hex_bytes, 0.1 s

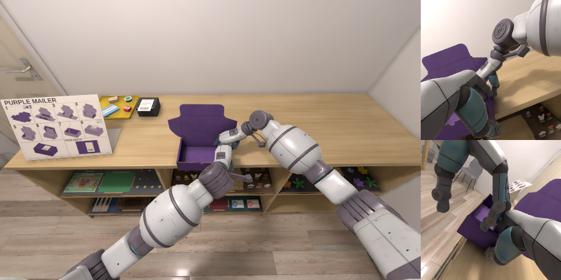R 73 684 533, -12 99 8, -99 -12 0, 3, tips 21 46 153, 30 70 154, 6 70 153. L 82 632 428, 23 93 30, 6 29 -96, 72, tips 21 -12 153, 30 -104 155, 7 -105 154. Base. Head 0 48. Camera 712, 0 75 67, 100 0 0

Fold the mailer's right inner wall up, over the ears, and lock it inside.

800800800800800800FFF8008008008008008008008008007F380C827800800800676800800800800800800800800800800800800800800
